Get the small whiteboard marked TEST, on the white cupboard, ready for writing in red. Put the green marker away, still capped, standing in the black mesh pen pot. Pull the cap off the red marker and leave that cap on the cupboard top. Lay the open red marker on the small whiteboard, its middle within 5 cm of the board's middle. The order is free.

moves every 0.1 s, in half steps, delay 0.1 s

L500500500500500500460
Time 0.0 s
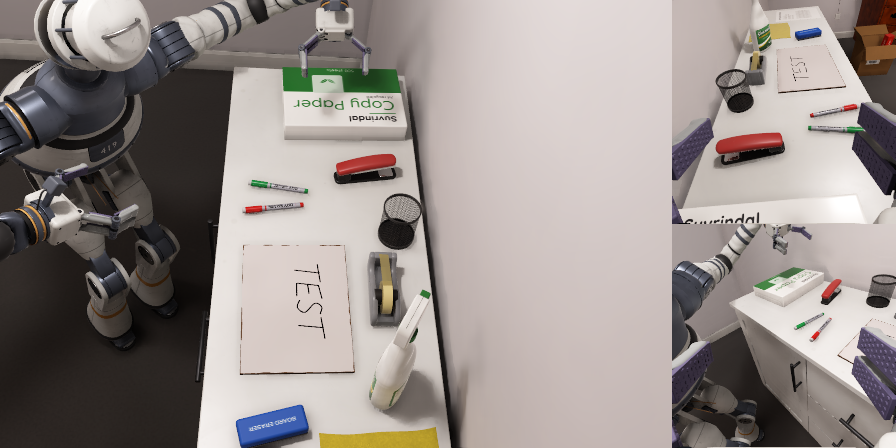C553 R425749443559531574575512435120e327740421 L527755540504542409400507499120e478773619

L497510508502490506460
L491524521507474515460
L482534518513462521500
L476536502512460524500
L472534482512462524460
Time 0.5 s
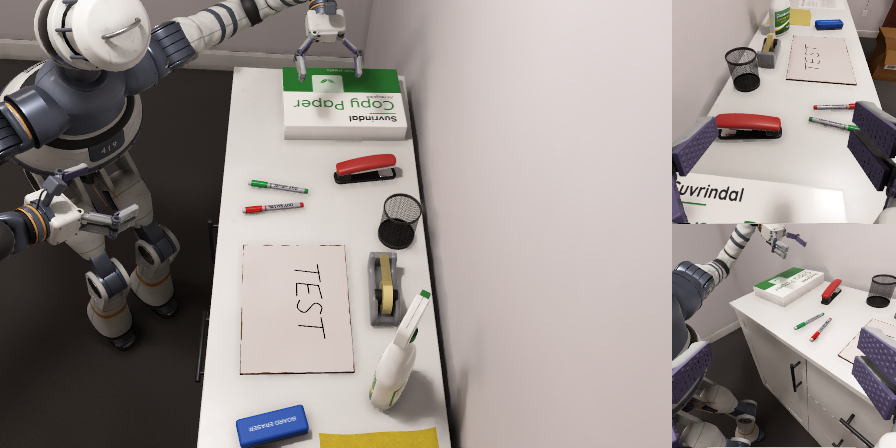C553 R425749443559531574575512435120e327740421 L524761543517548414402497479105e474777622

L470532471514462522460
L467528465513464521460
L468526459510468521460
L468526456508470519478
L467526455508470519500
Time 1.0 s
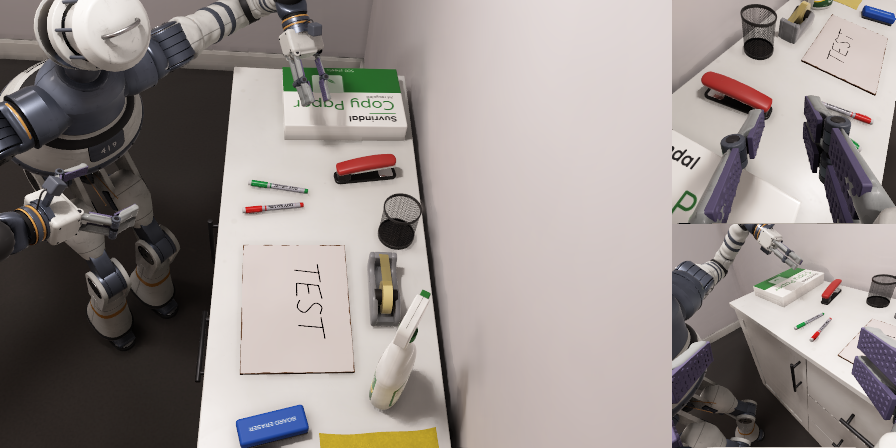C553 R425749443559531574575512435120e328740421 L516768535533561428416484448036e472776623

L467524455510470518500
L468522454510470518500
L468522454508470519500
L467524452508470519500
L466524448510470518500
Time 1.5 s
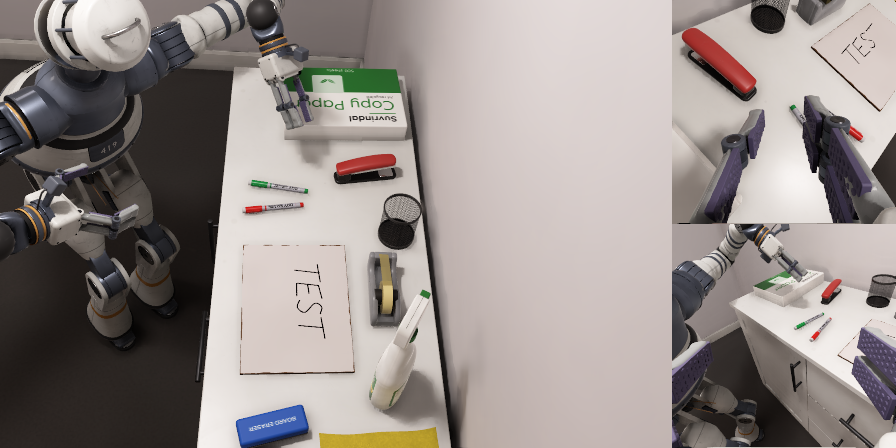C553 R425749443559531574575512435120e328740421 L508774523540572444437477426036e482765616

L466524445510468518500
L463526442508466519500
L459530437510466521500
L457532431511462522500
L452536425512456526500e532444354
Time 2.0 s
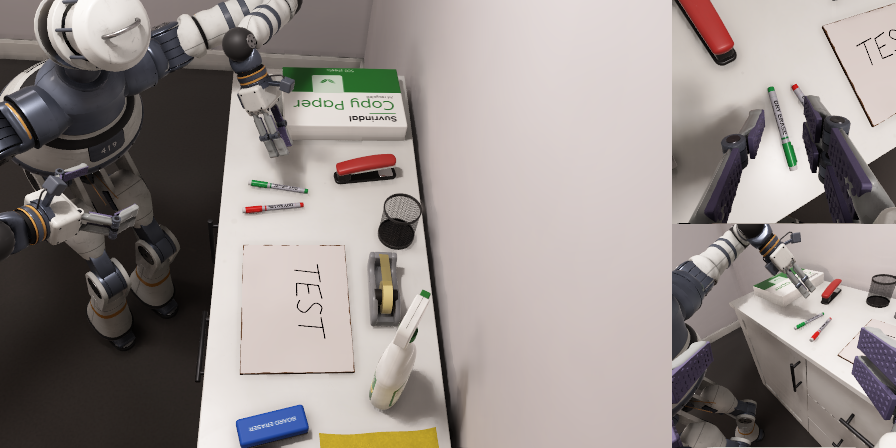C553 R425749443559531574575512435120e328740421 L498782508541583463466477409036e496748594

L447542419513452528500
L448546418513452528500
L454546428512454526500
L463542448510460523500
L477528470506474516500
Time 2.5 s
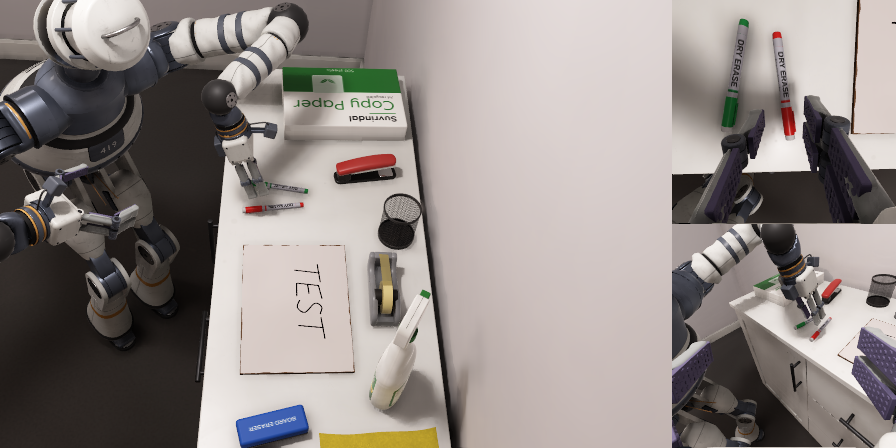C553 R425749443559531574575513435120e328740421 L486793488530595491511487401036e500737556

hold
hold
L500500500
hold
L502506499
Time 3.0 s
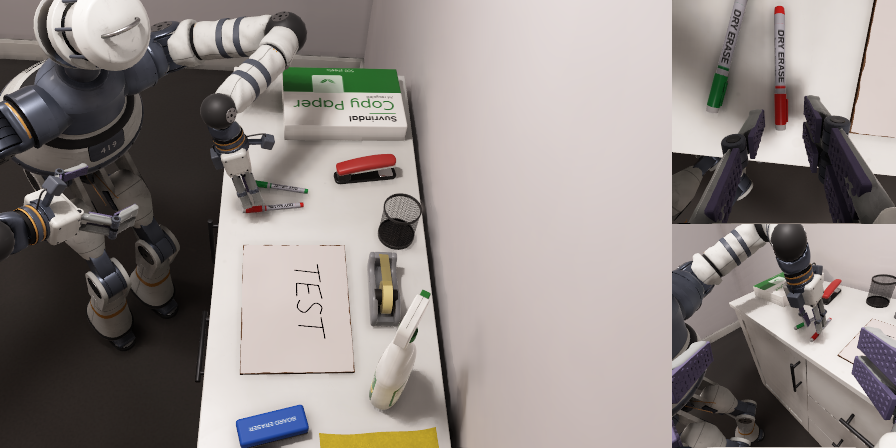C553 R425749443559531574575512435120e327740421 L484795486526596495519489402036e499738549

L502526499498500501500
L503544497
L503546497
L502536499
L499526498
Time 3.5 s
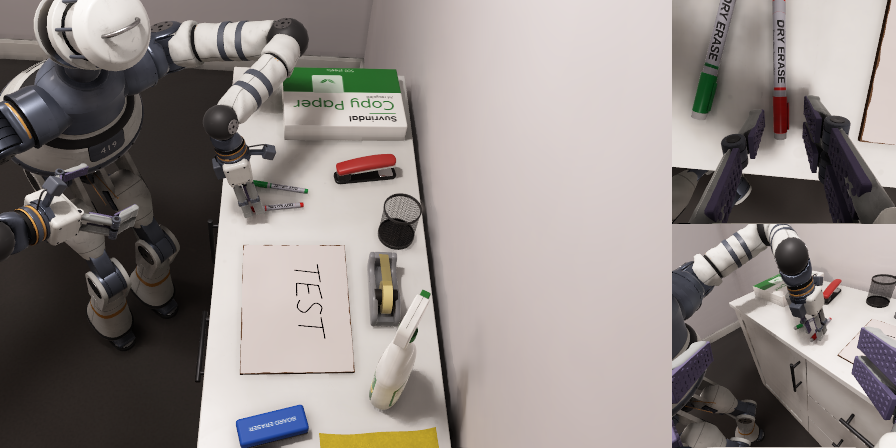C553 R425749443559531574575512435120e327740421 L485803485525597494519489402036e500741549

L498518501499500498464
L500512500
L500508500
hold
hold
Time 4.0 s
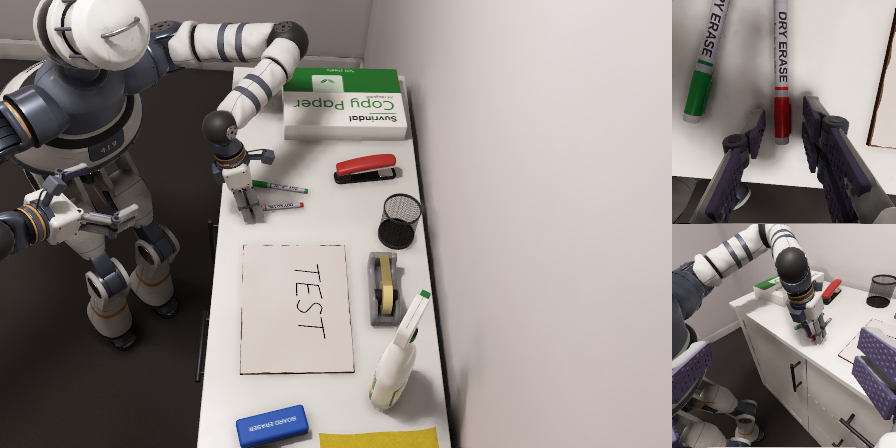C553 R425749443559531574575512435120e327740421 L484806485526596494519489402029e500743548

hold
hold
hold
R511504501498500501460 L502486499500504500500
R524508503496498501460e523494493 L504466499503512497500
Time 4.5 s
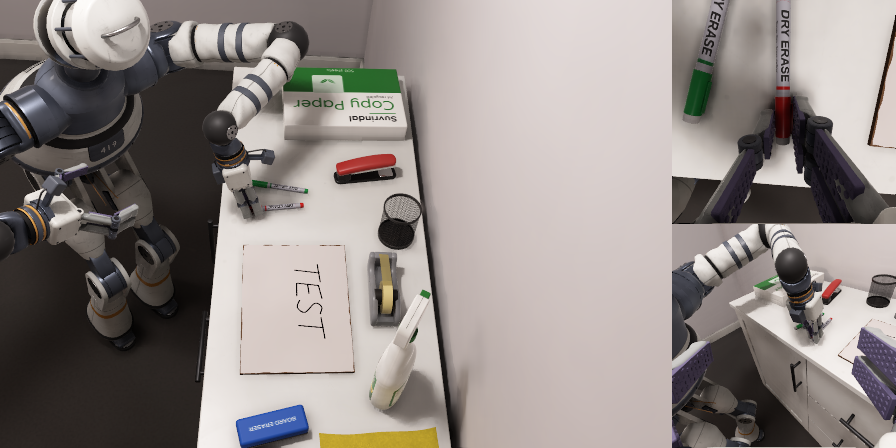C553 R425749443559531574575512435120e327740421 L484807485526596494519489402016e501743548

R536514506491496502460e536490490 L508452501506532492500
R545518509487496503500e545490488 L510454502510552487500
R560524512483496504500e561484488 L510462502513564484500
R570530517480494507460e574476492 L511472504514566483500
R575534520475492508460 L513478502513566484500
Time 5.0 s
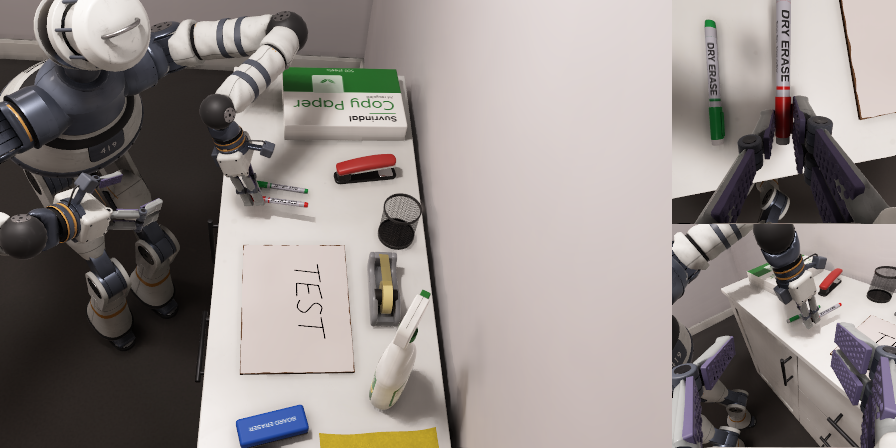C553 R437753445555541573578508437080e338737418 L486796486532594490480496402016e500739551

R575532523472492508460 L513482502513566484500
R575534526471492506460 L513486502513566484500
R573536524471492506460 L513490502513566484500
R572538525470490508469 L514492504513566484500
R570538527468490509500 L514496504513564484500
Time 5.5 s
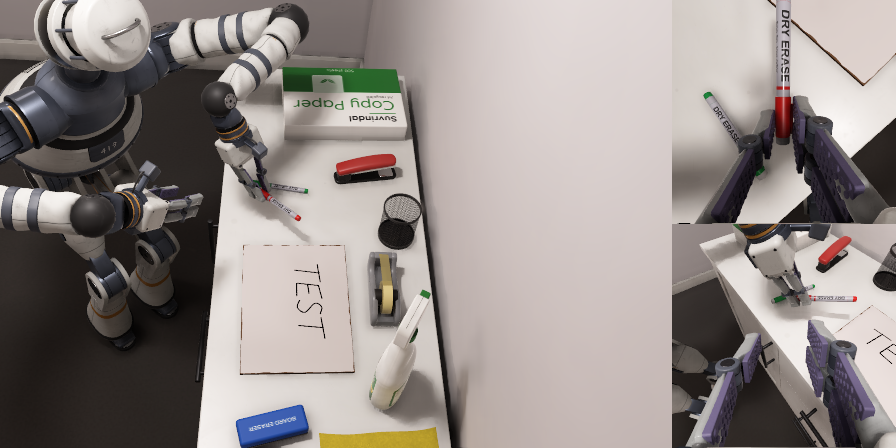C553 R456762451545561566583500444039e361728420 L489792486536591480429513431016e500738557

R570538529465490509500 L514496504513566484500
R570538529465490509500 L514498504513566484500
R569538528465490509500 L514498504513566484500
R567540529464490507500 L514500504511566485500
R562540526465490509500e583502560 L514500504511566485500
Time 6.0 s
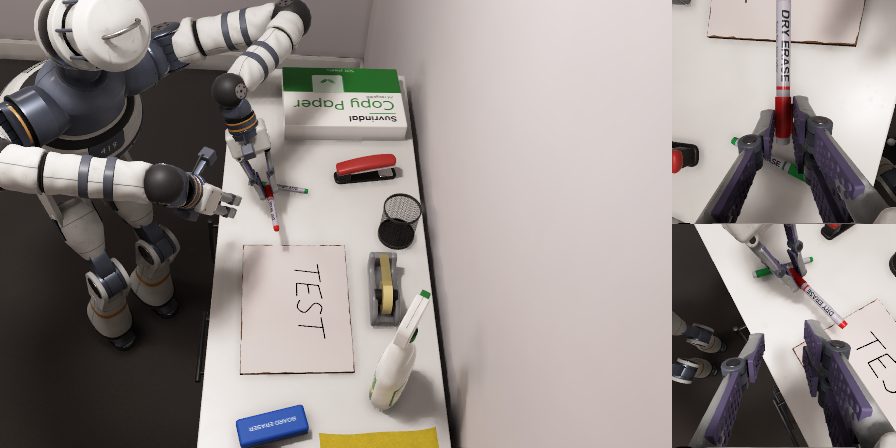C553 R474772459532581549589493455036e386722432 L493792487534589469406530483016e501741566

R558538524467490507500 L514500504511564485500
R548532519473492505500 L511502504510554487500
R537528513480494504500 L510502502508542488500
R522516507489498502500 L504500502505524493500
R508506501494500500500
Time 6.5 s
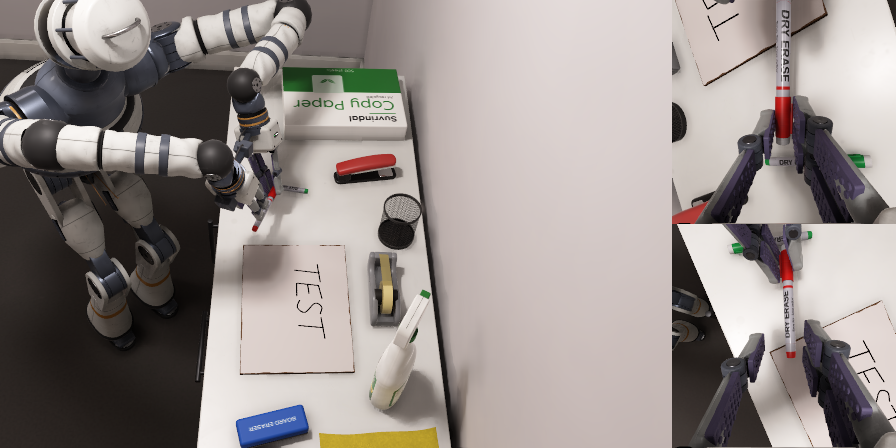C553 R486780464523592532593489464036e404724446 L496792488528588462413540530016e501744574

L500498500500502500500
hold
hold
hold
R506522500502500499500
